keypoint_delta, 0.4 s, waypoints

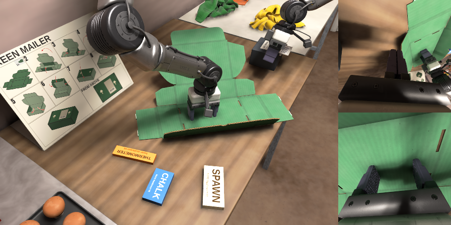R 105 662 697, 0 100 0, -98 0 -21, 70. L 362 564 885, -33 91 -26, -30 -36 -88, 0. Base. Camera 1476, -1 69 73, 100 1 0

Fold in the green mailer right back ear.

R501506499504500501495500499 L518564478444477525466489514 B500500500
